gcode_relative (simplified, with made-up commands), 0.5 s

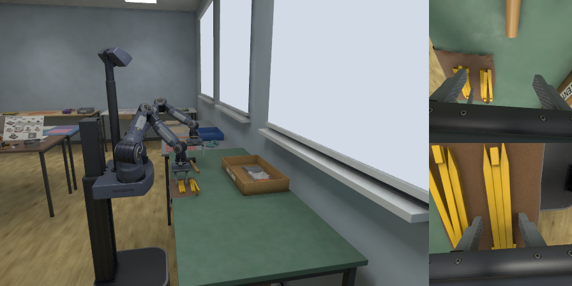R 347 -41 41, 0 0 -100, -100 -1 0, 53. L 464 170 141, 0 -39 -92, 100 1 -1, 100. Base. Camera 260 -1587 688, 19 95 -25, 98 -19 0

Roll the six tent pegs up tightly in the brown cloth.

T1 G91 G1 X31.1 Y-2.9 Z7.2 A0.5 B0.1 C0.0 S57.3
